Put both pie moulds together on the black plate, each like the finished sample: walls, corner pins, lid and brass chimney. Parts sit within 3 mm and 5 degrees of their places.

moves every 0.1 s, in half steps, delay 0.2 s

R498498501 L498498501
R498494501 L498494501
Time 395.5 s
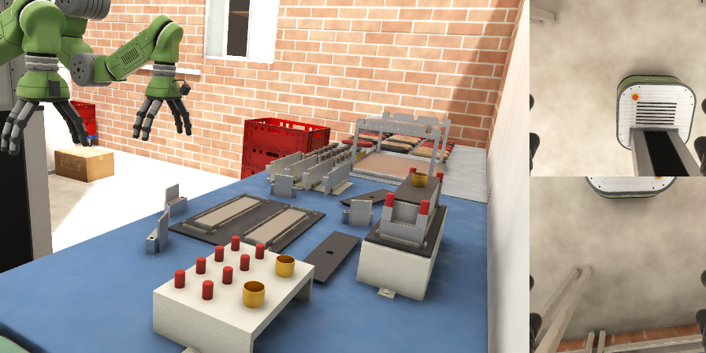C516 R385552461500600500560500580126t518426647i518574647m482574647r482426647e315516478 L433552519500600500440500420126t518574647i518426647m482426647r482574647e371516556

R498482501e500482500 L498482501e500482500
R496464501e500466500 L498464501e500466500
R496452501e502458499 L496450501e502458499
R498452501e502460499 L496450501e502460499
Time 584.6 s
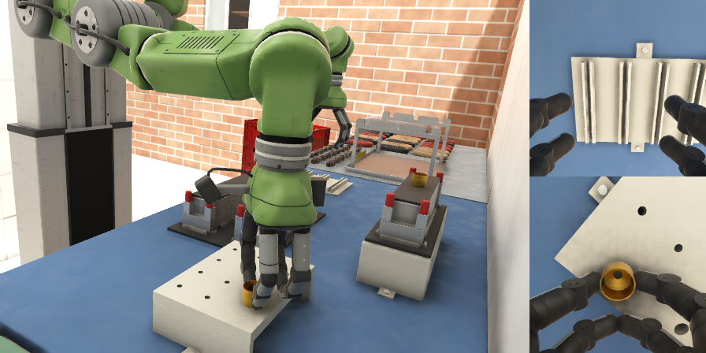C516 R504565354500600500473500596020t518483646i518518646m482505642r482494642e443496402 L542549521500600501413500549072t519544647i518456646m482456647r482544647e466498522

hold
R498498501
R499498503
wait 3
R497474499
R496450505e500492500 Le502498499
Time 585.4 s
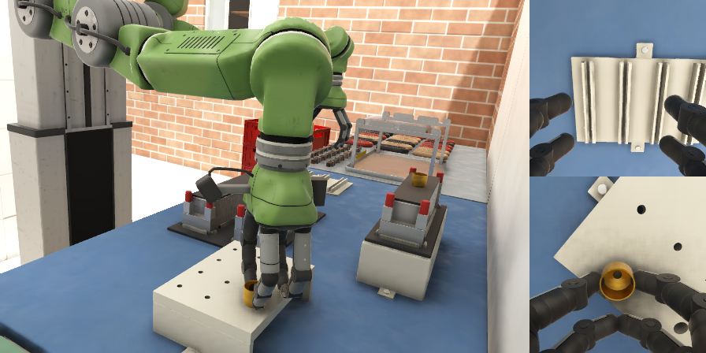C516 R504565354500600500473500596020t518482646i518518646m482505642r482493642e443496402 L542549521500600501413500549072t519544647i518456646m482456647r482544647e466498522

R494444522e494496513 Le503506501
R490448547
R486454577
R485466603
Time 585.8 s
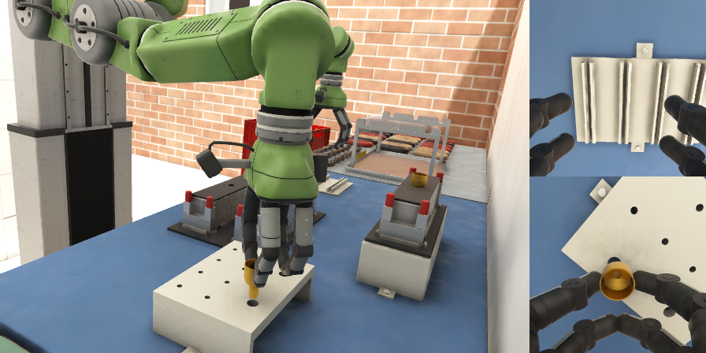C516 R504557356501600499473501596020t518482646i518518646m482505642r482493642e442495404 L542549521500600501413500549072t519544647i518456646m482456647r482544647e466498522

R483476616
R481482617504500502500
R481484617
R481486617
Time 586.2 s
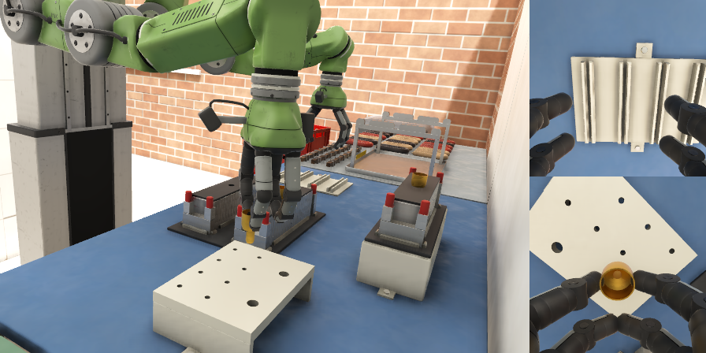C516 R501549376501600498473502596020t518482646i518518646m482505642r482493642e434496416 L542549522500600501413500549072t519544647i518456646m482456647r482544647e466499522

R481486617
R481486617
R480484619
R480484619
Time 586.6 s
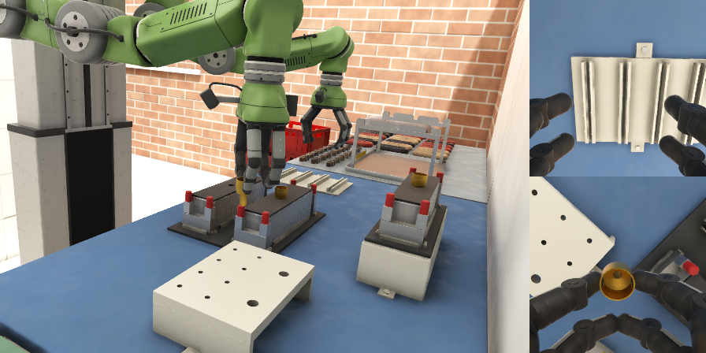C516 R497545401501600499473501596020t518482646i518518646m482505642r482493642e425496427 L542549522500600501413500549072t519544647i518456646m482456647r482544647e466499522

R481486617
R481488617
R481488617
R480492615
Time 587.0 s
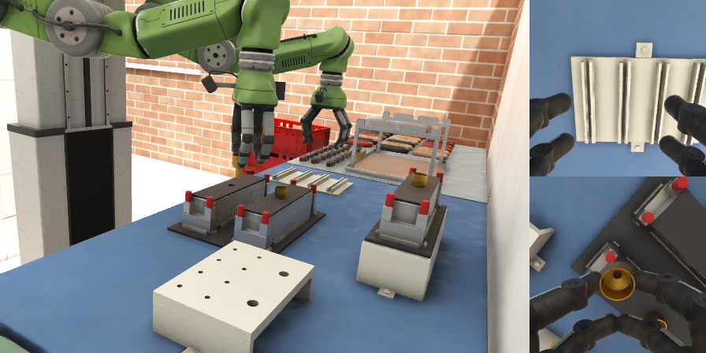C516 R494542427500600499473501596020t518482646i518518646m482505642r482493642e418493435 L542549522500600501413500549072t519544647i518456646m482456647r482544647e466499522

R480504603
R484518585
R490532552
R495538519
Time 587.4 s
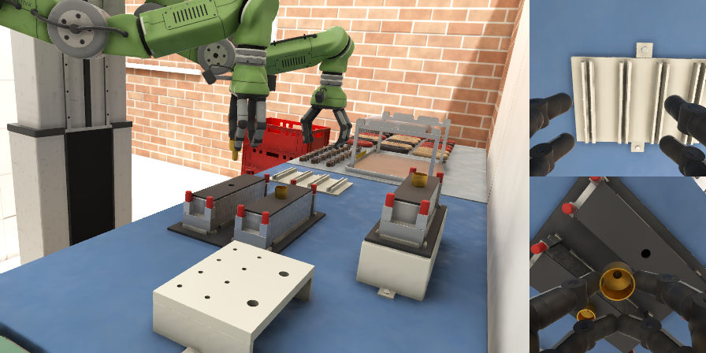C516 R490540451500600499473501596020t518482646i518518646m482505642r482493642e415494440 L542549522500600501413500549072t519544647i518456646m482456647r482544647e466499522

R497526502
R497510499
hold
hold
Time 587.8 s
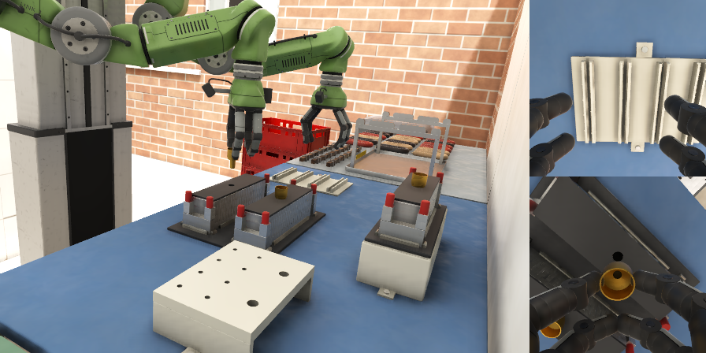C516 R489547457500600500473500596020t518482646i518518646m482505642r482493642e415497441 L543549522500600501413500549072t519544647i518456646m482456647r482544647e466499522

R494510501
R493522499
R495530499
R497532499e496524500 Le500498500
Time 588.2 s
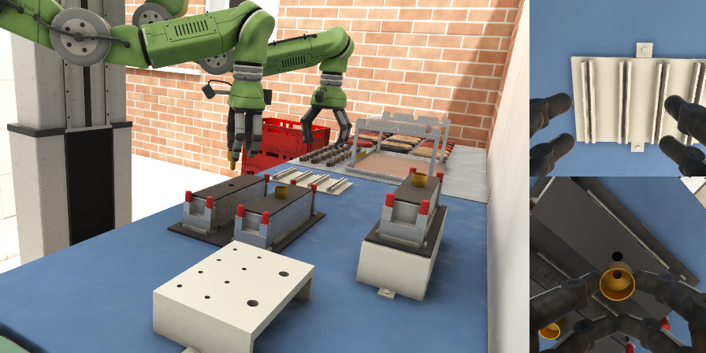C516 R489548458500600500473500596020t518482646i518518646m482505642r482493642e415498441 L542549522500600501413500549072t519544647i518456646m482456647r482544647e466499522

R497528499
R497520499
R497516499
R497518499
